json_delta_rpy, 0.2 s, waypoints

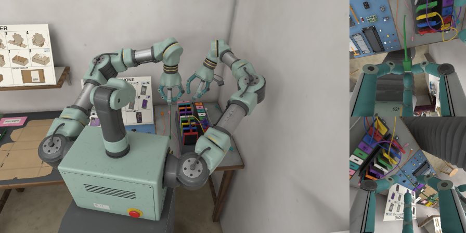R 533 -179 364, -24 34 -91, -49 77 42, 44, tips 0 -30 147, 26 15 146, -26 15 146. L 426 -82 386, -8 -1 -100, 56 -82 -3, 12, tips 0 16 133, 13 -9 133, -9 -5 131. Base. Camera -369 -225 1002, 75 11 -66, 17 -99 2

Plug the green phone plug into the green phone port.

{"right": {"position": {"x": -0.7, "y": 9.1, "z": -3.7}, "rotation": {"roll": 0.6, "pitch": 0.3, "yaw": -0.7}, "thumb": {"thumb_x": 0.0, "thumb_y": 0.1, "thumb_z": 0.0}, "index": {"index_x": 0.4, "index_y": 0.1, "index_z": 0.1}, "middle": {"middle_x": -0.4, "middle_y": 0.1, "middle_z": 0.1}}, "left": {"position": {"x": 11.7, "y": 13.1, "z": 85.8}, "rotation": {"roll": -0.3, "pitch": -10.8, "yaw": -8.8}, "grip": 0.00, "thumb": {"thumb_x": 0.0, "thumb_y": -3.7, "thumb_z": -1.9}, "index": {"index_x": -2.7, "index_y": 5.5, "index_z": -2.8}, "middle": {"middle_x": -0.3, "middle_y": -0.1, "middle_z": 0.2}}}
